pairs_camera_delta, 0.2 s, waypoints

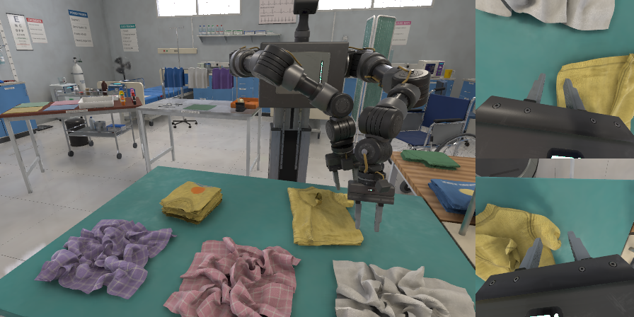R 383 91 932, 24 90 35, 97 -20 -15, 51. L 360 186 737, -1 99 14, -93 -6 36, 36. Base. Camera 1277, 0 -93 -37

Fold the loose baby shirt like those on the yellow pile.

R: position x=+4 y=+6 z=-1 rotation rx=-3.0 ry=-0.9 rz=+2.9 grip=-3 | L: position x=-1 y=+3 z=+0 | base forward=+0 left=+0 turn_left=+0.0
